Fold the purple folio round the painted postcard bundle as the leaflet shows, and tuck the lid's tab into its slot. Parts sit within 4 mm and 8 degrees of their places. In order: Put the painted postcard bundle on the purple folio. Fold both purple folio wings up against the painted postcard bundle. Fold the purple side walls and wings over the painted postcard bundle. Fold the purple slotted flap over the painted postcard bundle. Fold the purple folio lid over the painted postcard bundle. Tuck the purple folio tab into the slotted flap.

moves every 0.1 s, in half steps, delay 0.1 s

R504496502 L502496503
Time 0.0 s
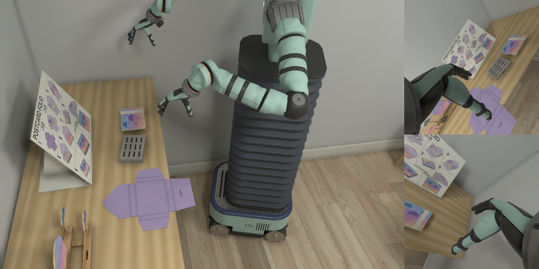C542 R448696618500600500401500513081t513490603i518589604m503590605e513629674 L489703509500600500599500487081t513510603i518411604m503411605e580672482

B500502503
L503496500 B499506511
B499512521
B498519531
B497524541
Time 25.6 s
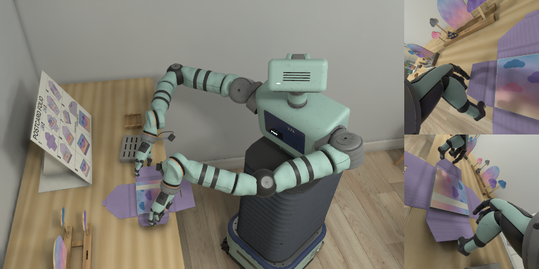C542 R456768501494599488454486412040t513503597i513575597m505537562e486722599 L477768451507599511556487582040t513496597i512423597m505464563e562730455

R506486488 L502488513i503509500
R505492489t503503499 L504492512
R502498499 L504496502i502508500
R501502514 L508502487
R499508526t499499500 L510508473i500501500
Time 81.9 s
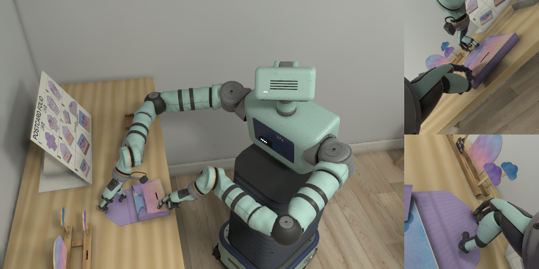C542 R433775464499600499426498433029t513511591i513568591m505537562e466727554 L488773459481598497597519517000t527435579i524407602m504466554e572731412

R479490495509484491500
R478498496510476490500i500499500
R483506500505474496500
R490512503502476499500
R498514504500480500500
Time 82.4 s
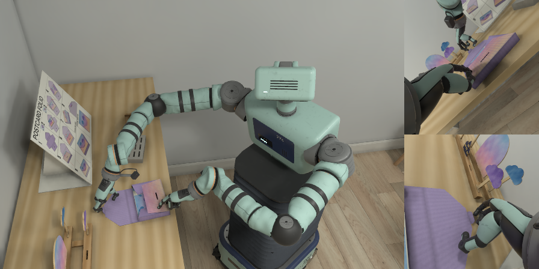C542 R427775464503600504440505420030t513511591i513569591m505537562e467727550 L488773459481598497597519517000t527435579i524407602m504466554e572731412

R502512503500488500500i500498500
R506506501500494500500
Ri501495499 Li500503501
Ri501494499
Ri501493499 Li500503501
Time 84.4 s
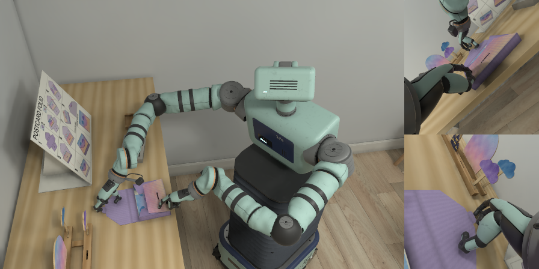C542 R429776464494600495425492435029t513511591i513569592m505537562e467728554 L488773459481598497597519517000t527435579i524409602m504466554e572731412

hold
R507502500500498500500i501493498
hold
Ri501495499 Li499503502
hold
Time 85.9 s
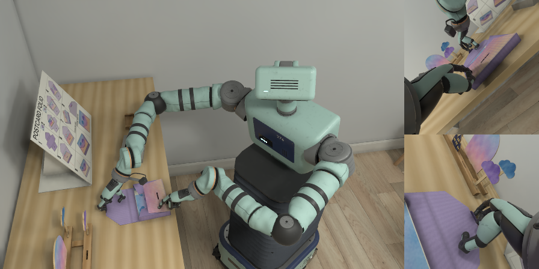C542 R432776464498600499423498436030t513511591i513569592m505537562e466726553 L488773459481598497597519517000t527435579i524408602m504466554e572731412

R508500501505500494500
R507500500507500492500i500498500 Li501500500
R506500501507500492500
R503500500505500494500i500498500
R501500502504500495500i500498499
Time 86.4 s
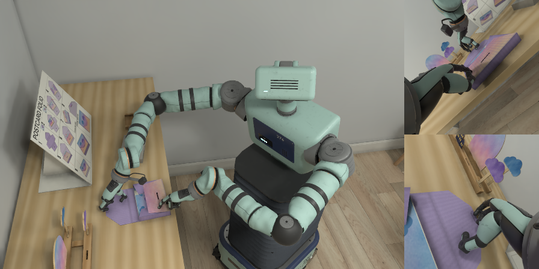C542 R434776465504600504423505436029t513511591i513569592m505537562e466725551 L488773459481598497597519517000t527435579i524408602m504466554e572731412

R500500500500500500500
R497496500493500508500
R494494499491500511500
R490494500494500509500 Li499501500
R488494497i500500501
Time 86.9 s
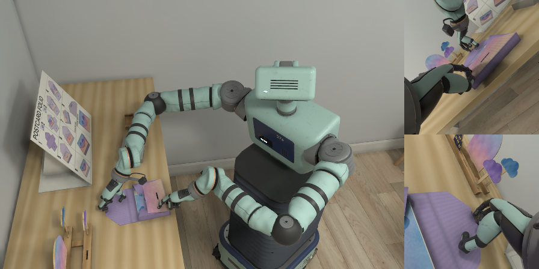C542 R433776464500600500423500436028t513511591i513567591m505537562e466726552 L488773459481598497597519517000t527435579i525407602m504466554e572731412

R486496495 Li499501501
R486498498502494496500i500501501 Li500502501
R485500503507480492500
R486500505507470492500
R490502507502466496500
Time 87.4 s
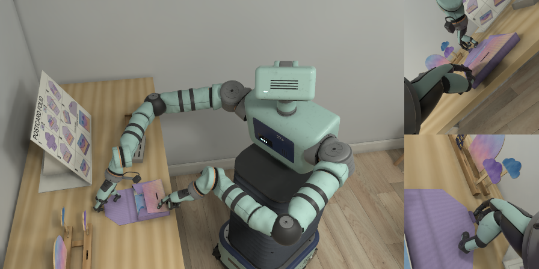C542 R428776464503600503430504429029t513511591i513568592m505537562e467726551 L488773459481598497597519517000t527435579i524406601m504466554e572731412

R495502506500472500500 Li499503502
R500498503500486500500 Li499504502
hold
R502498499 Li500503501
Li500503501
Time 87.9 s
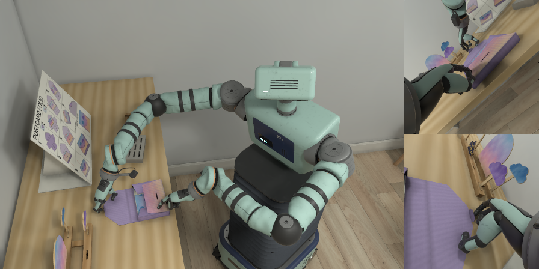C542 R427776465503600504442505418029t513511591i513568592m505537562e467727551 L488773459481598497597519517000t527435579i524406602m504466554e572731412

R506498501 Li500504501
R510502503500496500500
R511502505 Li500505502
R512500503
R512500503
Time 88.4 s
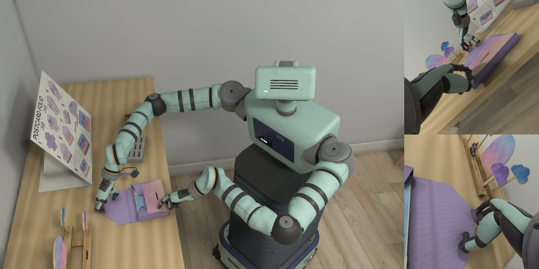C542 R429777466503600504444505417029t513511591i513568592m505537562e467727553 L488773459481598497597519517000t527435579i524407602m504466554e572731412

R512500503i500499500
R510500503 Li499505502
R508500501 Li499506502
Ri501495500
R507498500
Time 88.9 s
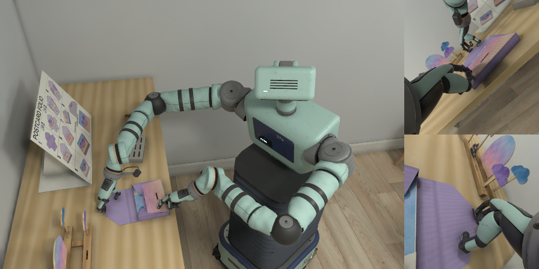C542 R430777466503600504443505418031t513511591i512571592m505537562e467727554 L488773459481598497597519517000t527435579i524407602m504466554e572731412

R506496498i501494499
R506492498i501493499
R507486500
R507478500i501493499
R509478499 Li500504501
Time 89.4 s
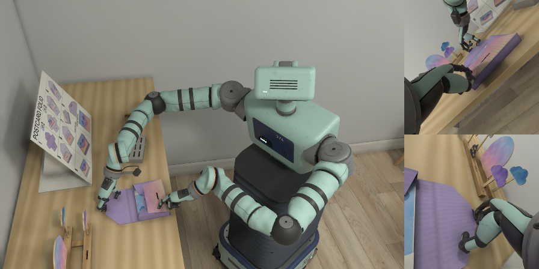C542 R430774466503600504443505418030t513511591i513569592m505537562e466726554 L488773459481598497597519517000t527435579i524409602m504466554e572731412

R509486499i501493498
hold
hold
Li500504501
Ri501494499
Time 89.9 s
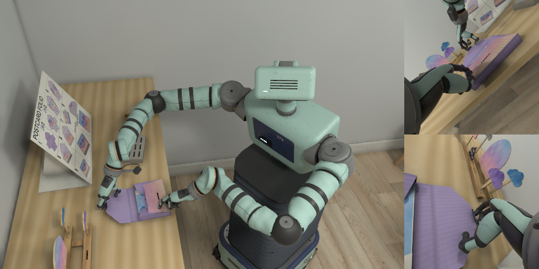C542 R430773466503600504443505418029t513511591i513568591m505537562e466725554 L488773459481598497597519517000t527435579i524410602m504466554e572731412

R508490501
R513476501
R517466503i501494499 Li501503502
R522464504
R524468502
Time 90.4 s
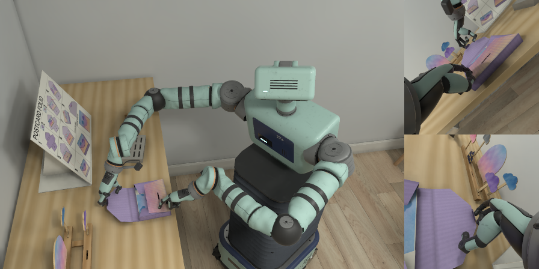C542 R433767467503600504443505418029t513511591i513568591m505537562e466722556 L488772459481598497597519517000t527435579i524410603m504466554e572731412

R525476504 Li501500500
R522482504 Li501499500
R517488503
R504494499503496498500i501495500 Li501499500
R488498497508492497500
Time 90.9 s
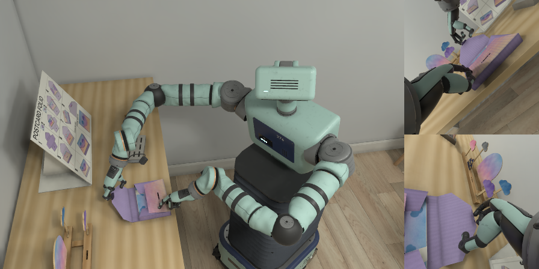C542 R436762468503600504444506417027t513511591i513565590m505537562e466720557 L488773459481598497597519517000t527435579i524409602m504466554e572731412

R472506493509492496500i500498501
R466516490510492493500i500500501 Li500499500
R467524492512490493500i500502501
R474532494512488493500i500504500 Li500502500
R485536496511488495500i499504500
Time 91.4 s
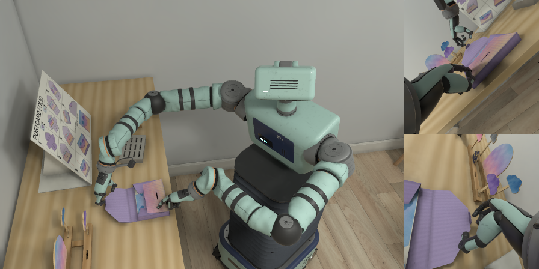C542 R428768466509598516453518414027t513511591i514565592m505537562e467723546 L488773459481598497597519517000t527435579i525405601m504466554e572731412

R494536499506492498500 Li499503501
R501528502503496500500
R502514503
R503502500 Li499504502
Li499505502
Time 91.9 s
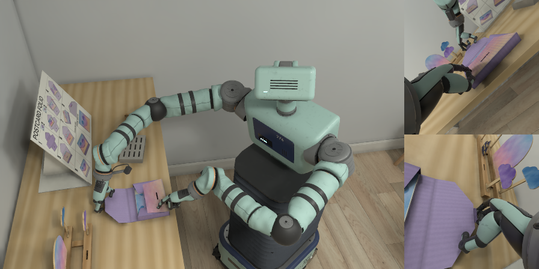C542 R427775466510598519457521412029t513511591i513567591m505537562e467726543 L488773459481598497597519517000t527435579i524405601m504466554e572731412

hold
hold
R516498508500504500500
R530496518498506501500 Li499505502
R532486516498498501500 Li499506502
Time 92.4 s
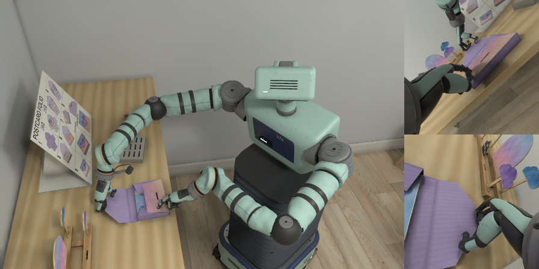C542 R429775467510598519455521413029t513511591i513567591m505537562e467726545 L488773459481598497597519517000t527435579i524406601m504466554e572731412

R525474511498486501500
R526460508494478502500 Li500506502
R528456507491476501500m501500500e496484522
R521472505496482501500
Ri501497499
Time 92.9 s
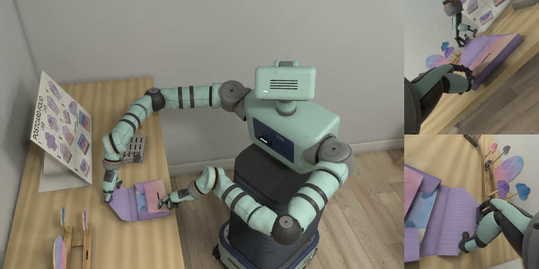C542 R435766470505599515467515407030t513511591i513570592m505536562e466722554 L488773459481598497597519517000t527435579i524409602m504466554e572731412

R504498499i501496499m500500501
Li500503501
Rm500501502
R507498500500496500500m499501502
R521480505498486501500i501496500
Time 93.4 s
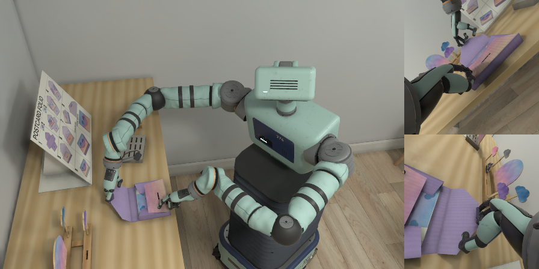C542 R435765470504599515469515406029t513511591i513569591m506536562e466721555 L488773459481598497597519517000t527435579i524409602m504466554e572731412

R534462510497472500500
R544458513499466498500i501496499
R551464515500468500500 Li500502501
R555474514500470500500
R552482514502472499500i500499500m500500499
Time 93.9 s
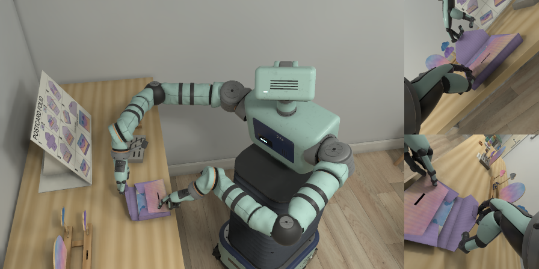C542 R447757474500599514496514401028t513511591i514566591m505537563e466718561 L488773459481598497597519517000t527435579i524408602m504466554e572731412

R534488510500484497500
Ri499500500
Ri500501500
hold
Ri500501500
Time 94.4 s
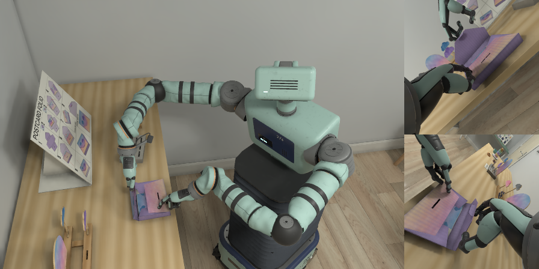C542 R451756475500599514503514401028t513511591i513566591m505537562e466718562 L488773459481598497597519517000t527435579i524408602m504466554e572731412

Li500502501
R502500499i500501501
Ri500502501
hold
R500498500
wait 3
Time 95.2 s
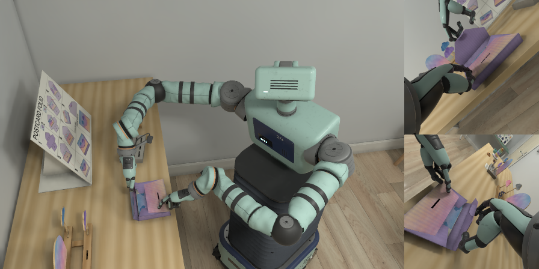C542 R451756475500599514503514401029t513511591i513568592m505537562e466718562 L488773459481598497597519517000t527435579i524408602m504466554e572731412

R528502507498498501500 L500502500
R554508513496498501500 L502500499
R559516516490500500500i500500499 L506500501
R552522514484500499500 L507500502i500501500
R545530511482500499500 L507502502
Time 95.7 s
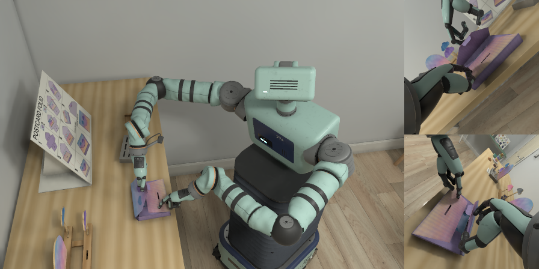C542 R462760478499600507503507400029t513511591i513568591m505537562e468719571 L488772459482598497597519517000t527435579i524407602m504466554e572730412

R537532510479500498500 L508502501
R528532507476500498500
R518528504477500499500i500499501 L506500501i500504502
R511522502480500500500 L506500501
R506514501483498497500 Li500505502
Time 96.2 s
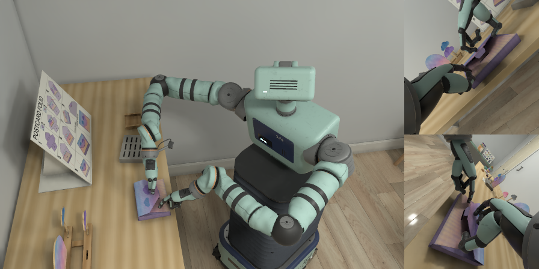C542 R469768479500599486503486401029t513511591i513568591m505537562e471725581 L489772460482598497597518518000t527435579i524405601m504466554e572730411

R498506501490494500500 L502500499
R492502499496490501500 Li501506502
R490500497500486500500 L502502499i501506502
R490500497502486499500 Li500506502
R493498498500492500500 Li500506502
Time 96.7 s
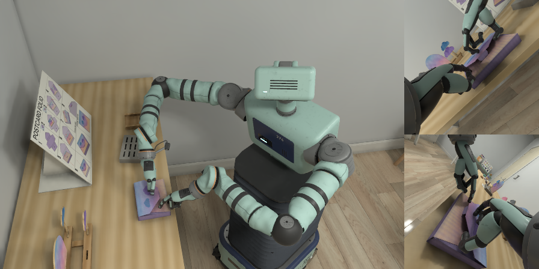C542 R466770478503598482513481403029t513511591i513567592m505537562e471727581 L489772460482598497597518518000t527435579i525407601m504466554e572730411

Li500506502
Rt499501500
Ri499501500 Li500506502
Li500507502
hold
hold
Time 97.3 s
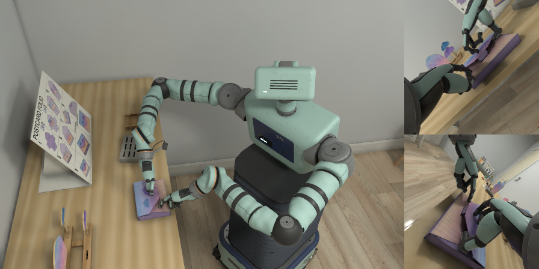C542 R466769478503598481514481403029t513511591i513568592m505537562e471728581 L489772460482598497597519518000t527435579i524407602m504466554e572731411

L506502501i500506503
L508502501
hold
Li500506502
L502502499
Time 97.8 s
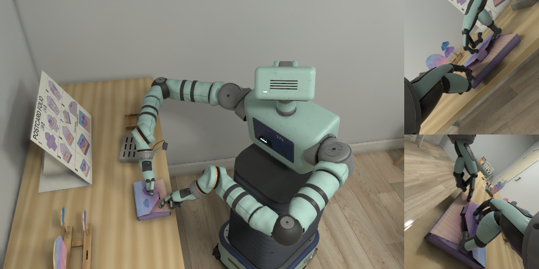C542 R466769478503598481514481403029t513511591i513568591m505537562e471728581 L489772460482598497597519518000t527435579i525407602m504466554e572731411

hold
Rt499500499
Ri500500499 Li499506502
hold
Ri500499500
L503502500
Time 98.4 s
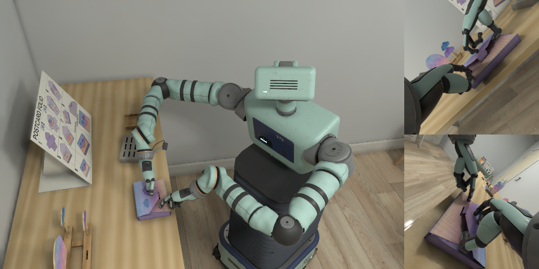C542 R466769478503598481514481403029t513511590i513568591m505537562e471728581 L489772460482598497597519518000t527435579i524407602m504466554e572731411

hold
R503500500504500499500 Li500506501
R504504499508500501500
R504502499508500501500t499500500 Li500507501
R503500500508500501500 Li500507502
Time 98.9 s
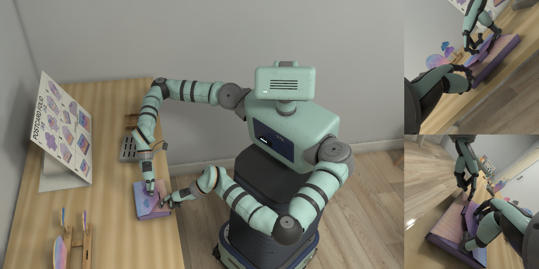C542 R466770478502599484513484402029t513511590i513568591m505537562e471727580 L489772460482598497597518518000t527435579i524408602m504466554e572731411

Li500506502
hold
hold
R502498499504500502500 L499502498
R502498499508500501500 L496502498i500506503
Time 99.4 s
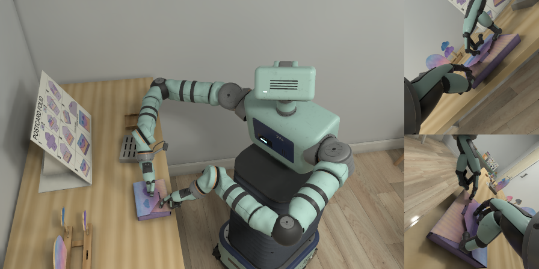C542 R466771478502599488513487402029t512511590i513568591m505537562e470727579 L489772460482598497597518518000t527435579i524408601m504466554e572731411

hold
L502500499
R503500500503500500500t501500500 L503498500
R503500500504500502500 L503498500i499505501
R502498499506500501500 L503498500
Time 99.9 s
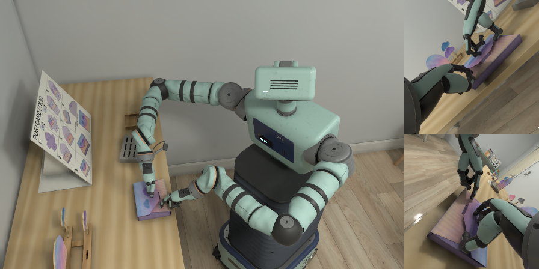C542 R466771478501600492513492401029t512511590i513567591m505537562e470726577 L489772460482598497597518517000t527435579i524410603m504466554e572730411

R503498500508500501500 Li499504501
R503500500510500503500 Li500502500
R503500500510500503500 Li500501500
R503500500507500500500i500501501
R503502500504500499500
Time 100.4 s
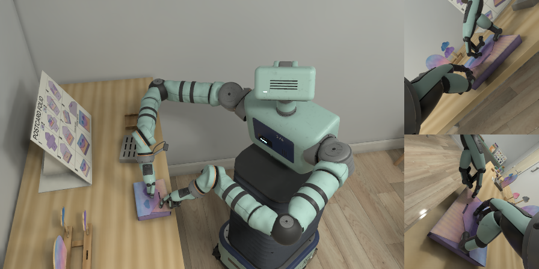C542 R466771479500600500514500401029t513511590i513567591m505537562e469725574 L489772460482598497597518517000t527435579i524410602m504466554e572730411

R503502500503500500500i499501502 Li500501501
hold
Li500500501
Li500499500
Li500500499
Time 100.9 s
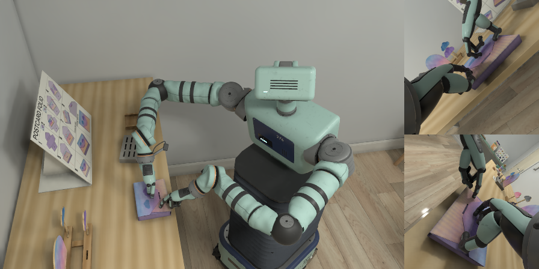C542 R466771479500600501513501401028t513511590i513567591m505537562e469725574 L489772460482598497597518517000t527435579i524409603m504466554e572730411

R503498500 Li500502500
R503494500 Li500500499
R503492500 Li500499500
R502490499
Ri500500499
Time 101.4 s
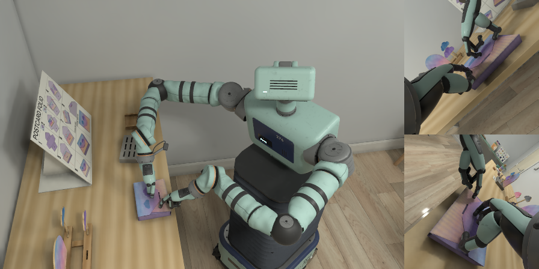C542 R466770479500600501514501401029t513511590i513568593m505537562e468725574 L489772460483598497597518517000t527435579i524408602m504466554e572730411

hold
hold
R503492500
R503488500
R503490500
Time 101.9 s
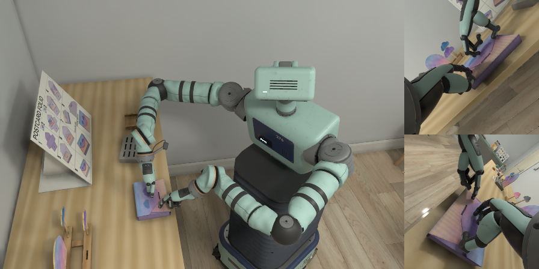C542 R466769479500600501514501401029t513511590i513568592m505537562e468724574 L489772460483598497597518517000t527435579i524408602m504466554e572730411

hold
hold
L502498499
L499500498i500499499
hold
L499500498
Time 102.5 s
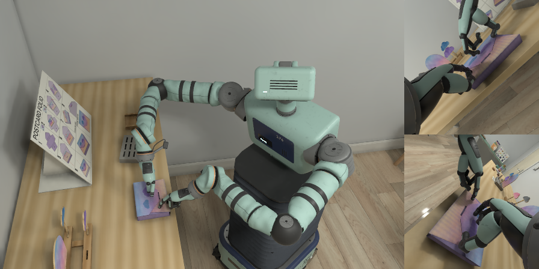C542 R466768479500600501514501401029t513511590i513568592m505537562e468724574 L488772459483598497597518517000t527435579i524408602m504466554e572730412

Li500501500
L501498502
Li500500501
hold
Li500501501
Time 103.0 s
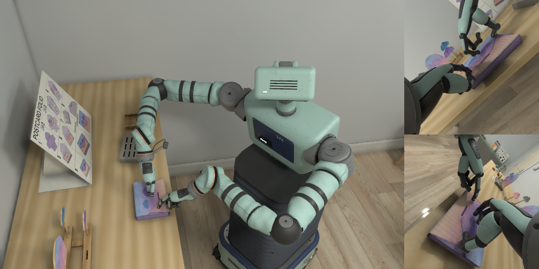C542 R466769479500600501514501401029t513511590i513568592m505537562e468724574 L488772459483598497597518518000t527435579i524406601m504466554e571730412

hold
R503494500 L502496499
R503482500 L502482499
R502468503 L508464497
R504458522497504500500 L523452484500498500500
R506454542493510500500 L538448467500496500500
